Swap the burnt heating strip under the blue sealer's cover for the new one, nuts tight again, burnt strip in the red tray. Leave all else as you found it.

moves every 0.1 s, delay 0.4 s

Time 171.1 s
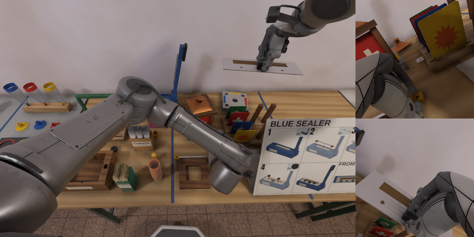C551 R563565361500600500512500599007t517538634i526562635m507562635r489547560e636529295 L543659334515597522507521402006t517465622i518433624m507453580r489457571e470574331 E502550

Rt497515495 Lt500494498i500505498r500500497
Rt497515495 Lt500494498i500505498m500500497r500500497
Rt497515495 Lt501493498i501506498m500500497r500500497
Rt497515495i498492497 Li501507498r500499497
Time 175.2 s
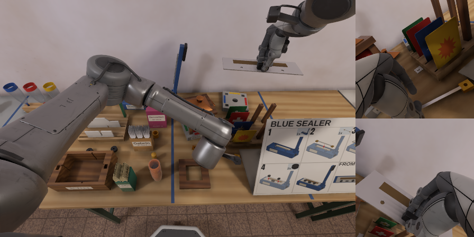C551 R563565361500600500512500599007t517538634i526562635m507562635r489547560e636529295 L540651339518598508479512403005t517464622i518434624m507453580r489456572e454563338 E502550

Rt499515495 L500511499
Rt499515495 L500514499
Rt499515495 L499512499
Rt499515495 L499510499
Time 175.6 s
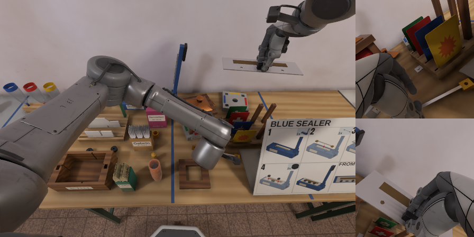C551 R563565361500600500512500599007t517538634i526562635m507562635r489547560e636529295 L540652339517598508479512403005t517464622i518434624m507453580r489456572e454564338 E502550

Rt499515495 L499508499
Rt499515495 L499505499
Rt499515495
Rt499515495
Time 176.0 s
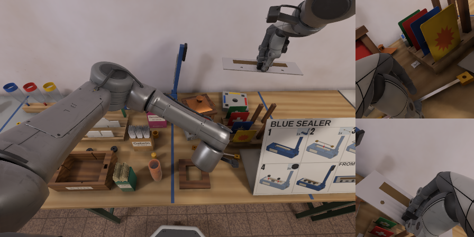C551 R563565361500600500512500599007t517539634i526562635m507562635r489547560e636529295 L540657339517598508479512403005t517464622i518434624m507453580r489456572e455568337 E502550

Rt499515495 Lt500498500i500502500
Rt499515495 Lt501496500i501505500
Rt499515495 Lt501495500
Rt499515495 Lt501495500i501505500
Rt499515495 Lt501495500i500505500
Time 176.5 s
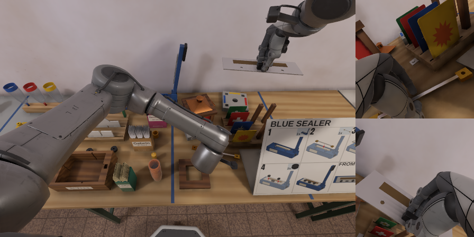C551 R563565361500600500512500599007t517539634i526562635m507562635r489547560e636529295 L540659339517598508479512403004t517464622i518434624m507453580r489456572e455569337 E502550

Rt499515495 Lt501495500i500505500
Rt499515495 Lt500497499i500503498
Rt499515495 Lt501492497i502508495m500500497r500500497
Rt499515495 Lt501487494i503513492
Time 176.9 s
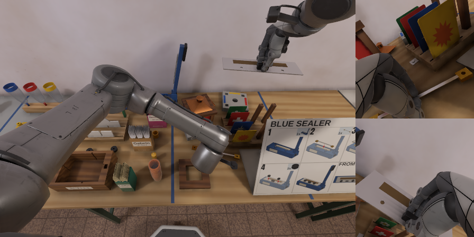C551 R563565361500600500512500599007t517539634i526562635m507562635r489547560e636529295 L540659339517598508479512403000t518458622i519440625m507453580r489456572e455569337 E502550

Rt499515495 Lt501490496i502510495m500500496r500500497
Rt499515495 L499500499t500495498i500505498m500500497r500500497
Rt500515495 L499497499t500498499i499503499m500500497r500500497
Rt500515495 L499494499r500499498
Rt500515495 L499489499t500497499
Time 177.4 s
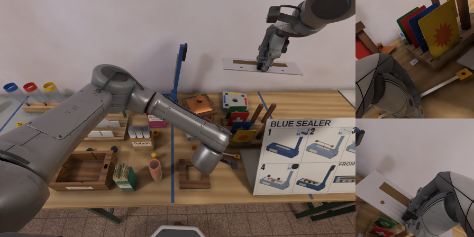C551 R563565361500600500512500599007t517539634i526562635m507562635r489547560e636529295 L540658339518598508480512403000t519455621i521443622m507453577r489456568e455569337 E502550

Rt500515495 L499485499t500497499
Rt500515495 L499482499t500497499m500500501r500500501
Rt500515495 L499483499
Rt500515495 L500489499
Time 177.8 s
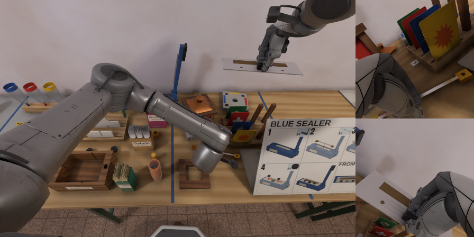C551 R563565361500600500512500599007t517539634i526562635m507562635r489547560e636529295 L540656339517598508480512403000t519456621i520443622m507453574r489455566e454567337 E502550

Rt500515495
Rt500515495 L499499499
Rt500515495
Rt500515495 L496495497
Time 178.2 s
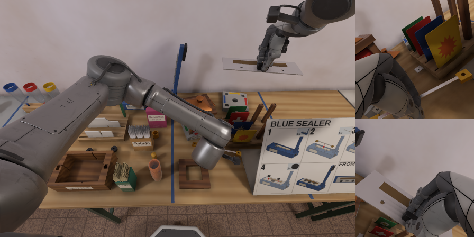C551 R563565361500600500512500599007t517539634i526562635m507562635r489547560e636529295 L540650339518598508479512403000t519456621i520443623m507453575r489455566e454563338 E502550

Rt500515495 L489481491
Rt500515495 L482468485501500499500
Rt500515495 L477460481502500499500
Rt500515495 L474457480502499500500
Rt500515495 L472455483502499500500
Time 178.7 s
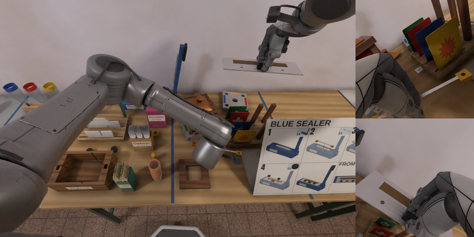C551 R563565361500600500512500599007t517539634i526562635m507562635r489547560e636529295 L539649338517598508480512403000t519456621i520443623m507453575r489455566e452560339 E502550

Rt500515495 L469457489502499500500
Rt500515495 L464461499
Rt500515495 L460467509501498500500
Rt500515495 L458475521501497500500
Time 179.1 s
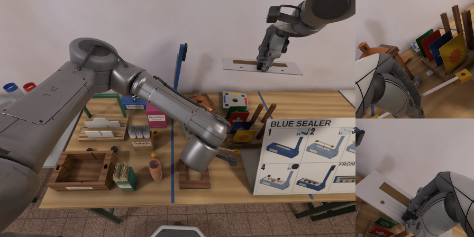C551 R563565361500600500512500599007t517539634i526562635m507562635r489547560e636529295 L529632331519598511480515403000t519456621i520443623m507453575r489455566e446548341 E502550

Rt500515495 L459484530500497500500
Rt500515495 L461491536500497500500
Rt500515495 L463495538500497500500
Rt500515495 L464497540500497500500
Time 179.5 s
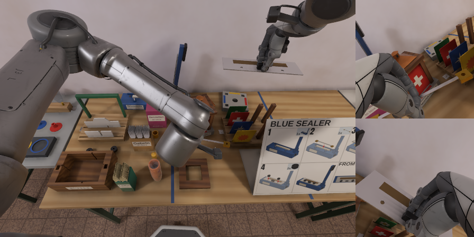C551 R563565361500600500512500599007t517539634i526562635m507562635r489547560e636529295 L514616333519597514483517403000t519456621i520443623m507453575r489455566e428535340 E502550

Rt501515495 L464498540500497500500
Rt501515495 L463498540501497500500
Rt501515495 L463497540501496500500
Rt501515495 L464499540500496500500
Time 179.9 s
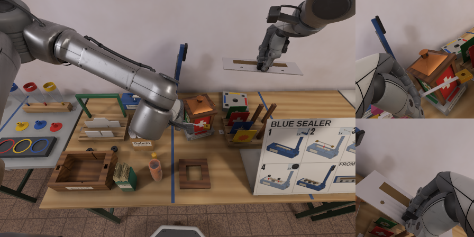C551 R564565361500600500512500599007t517539634i526562635m507562635r489547560e637529295 L498613348519597514487517402000t519456621i520443623m507453575r489455566e407529333 E502550

Rt501515495i499493497 L466501541500497500500
Rt501515495 L468504542500497500500
Rt501515495 L469508542500497499500
Rt501515495 L472513543500497499500
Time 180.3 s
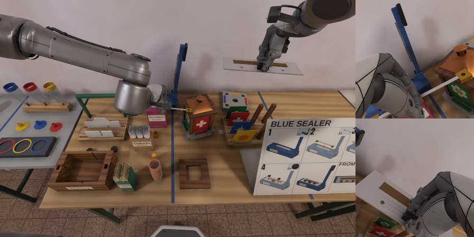C551 R564565361500600500512500599007t517539634i526562635m507562635r489547560e637529295 L483613366518597515492517402000t519456621i520443623m507453575r489455566e394526326 E502550

Rt501515495 L476519543499498500500e506510506
Rt501515495 L481525542499498500500e513514511
Rt501515495 L485528540499498500500e515518512
Rt501515495 L488529537499498500500e519521514
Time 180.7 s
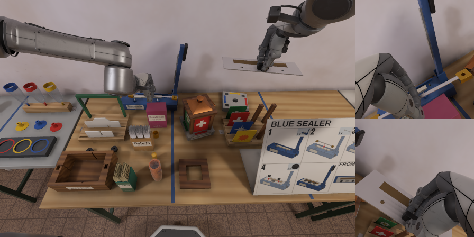C551 R564565361500600500512500599007t517539634i526562635m507562635r489547560e637529295 L469616384518597515496516401000t519456621i520443623m507453575r489455566e389528323 E502550

Rt501516495 L490528534499499500500
Rt501516495 L492526528499499500500
Rt501515495 L494523520
Rt501515495 L497521510
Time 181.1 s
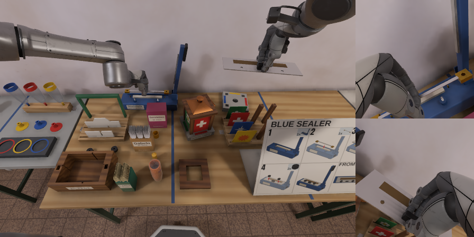C551 R564565361500600500512500599007t517539634i526562635m507562635r489547560e637529295 L461627402517598513498513401000t519456621i520443623m507453575r489455566e394534327 E502550

Rt501515495 L500517502
Rt501515495 L501509499
Rt501515495
Rt502515495
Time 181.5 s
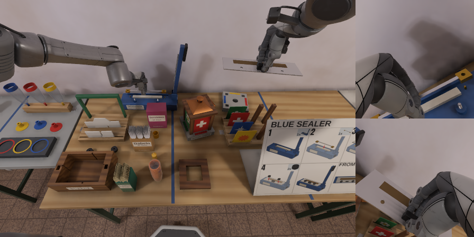C551 R564565360500600500512500599007t517539634i526562635m507562635r489547560e637529295 L457638414517598511499511401000t519456622i520443623m507453575r489455566e400541331 E502550

Rt502515495
hold
hold
L501499498
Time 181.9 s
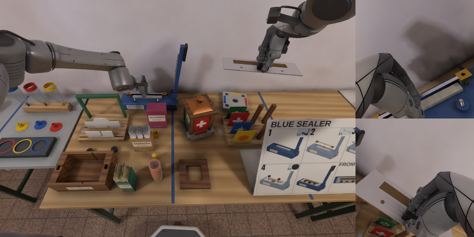C551 R564565360500600500512500599007t517539634i526562635m507562635r489547560e637529295 L458642414517598512499512401000t519456622i520443623m507453575r489455566e401543331 E502550

L501499497
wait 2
L500501498
L500503497
L500504497
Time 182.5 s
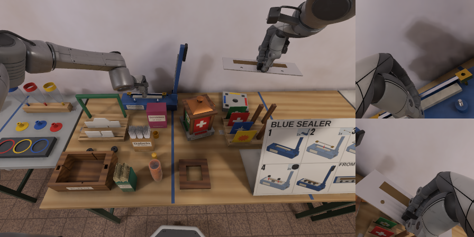C551 R564565361500600500512500599007t517539634i526562635m507562635r489547560e637529295 L458642414517598512499512401000t519456622i520443623m507453575r489455566e401544331 E502550

L500503497
L499503498
L499503498
L500504498
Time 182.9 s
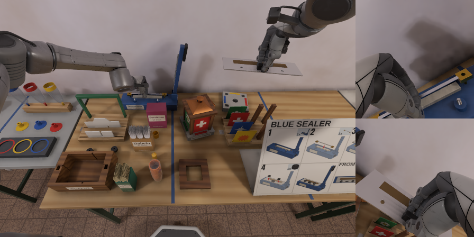C551 R564565361500600500512500599007t517539634i526562635m507562635r489547560e637529295 L458643414517598512500512401000t519456622i520443623m507453575r489455566e401545331 E502550

L500503498
hold
hold
hold
